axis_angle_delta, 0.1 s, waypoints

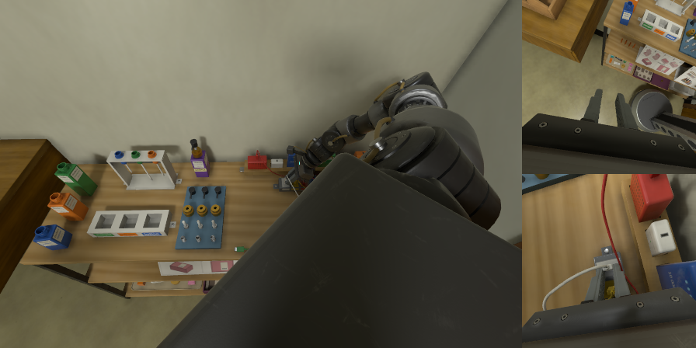R 382 -533 50, 36 34 -87, 68 -73 0, 16. L 454 534 358, 40 -30 -87, -60 -80 0, 25. Base. Head -48 53. Camera 100 -55 813, 40 -45 -80, -74 -67 0

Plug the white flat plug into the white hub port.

right position: 0.0 0.0 0.0; rotation: -0.82 -0.39 0.43 0.1; gripper: 2.6
left position: 0.0 -0.1 -0.1; rotation: 0.39 0.91 -0.11 0.4
base: 0.0 0.0 0.0
head: 0.1 0.0
